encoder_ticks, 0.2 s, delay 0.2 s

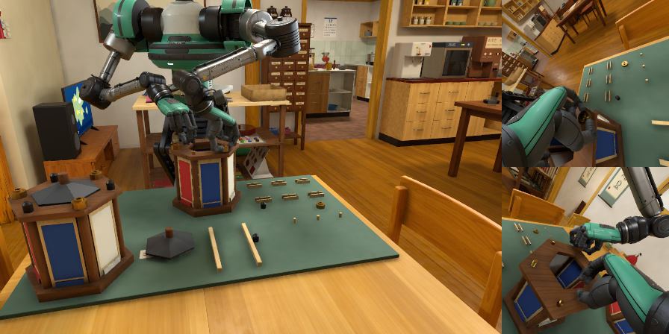R joints 30 22 -63 113 23 -55 18, 364 128 213, 14 21 -97, 55 79 26, 16, tips 15 31 124, 24 62 125, 6 62 125, -10 40 66, -21 39 60. L joints 80 41 -100 86 92 -107 -166, 402 254 197, -1 -1 -100, 85 -53 0, 10, tips 24 -30 107, 18 -65 107, 6 -45 63, -11 -42 56, -22 -42 51. Torso joints 370. Base. Camera 1255 513 468, -92 -20 -34, -21 98 0
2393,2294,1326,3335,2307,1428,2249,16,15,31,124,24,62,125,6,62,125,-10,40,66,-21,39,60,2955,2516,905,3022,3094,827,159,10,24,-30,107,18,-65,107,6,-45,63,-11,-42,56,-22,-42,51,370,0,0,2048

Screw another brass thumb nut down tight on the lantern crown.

2387,2294,1322,3321,2299,1442,2247,24,14,23,126,24,62,126,6,62,125,-10,41,66,-21,39,60,2942,2516,924,3008,3128,835,240,13,24,-27,107,18,-67,107,6,-44,64,-11,-42,56,-21,-41,52,370,0,0,2048
